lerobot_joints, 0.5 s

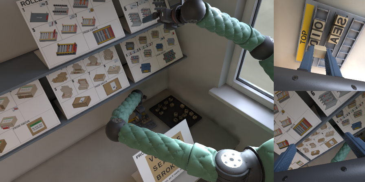R joints 115 -14 -52 80 56 -93 86, 589 441 945, 69 52 -51, 29 -84 -46, 110. L joints 83 55 -107 79 90 -67 -38, 850 519 79, 0 -1 -100, -89 -46 1, 25. Torso joints 871. Base. Camera -372 643 1442, 74 -8 -67, -15 -99 -5
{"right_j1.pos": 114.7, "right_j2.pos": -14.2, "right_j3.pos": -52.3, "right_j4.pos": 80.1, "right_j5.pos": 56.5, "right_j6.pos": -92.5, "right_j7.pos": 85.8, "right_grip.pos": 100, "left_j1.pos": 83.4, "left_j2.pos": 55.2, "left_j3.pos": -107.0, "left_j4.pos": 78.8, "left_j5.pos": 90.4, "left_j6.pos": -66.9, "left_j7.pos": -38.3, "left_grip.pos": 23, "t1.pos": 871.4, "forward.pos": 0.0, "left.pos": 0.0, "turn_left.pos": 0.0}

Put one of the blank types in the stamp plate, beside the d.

{"right_j1.pos": 114.7, "right_j2.pos": -14.2, "right_j3.pos": -52.3, "right_j4.pos": 80.3, "right_j5.pos": 56.5, "right_j6.pos": -92.6, "right_j7.pos": 85.9, "right_grip.pos": 100, "left_j1.pos": 82.3, "left_j2.pos": 55.6, "left_j3.pos": -106.5, "left_j4.pos": 76.2, "left_j5.pos": 90.8, "left_j6.pos": -66.4, "left_j7.pos": -44.1, "left_grip.pos": 0, "t1.pos": 871.7, "forward.pos": 0.0, "left.pos": 0.0, "turn_left.pos": 0.0}
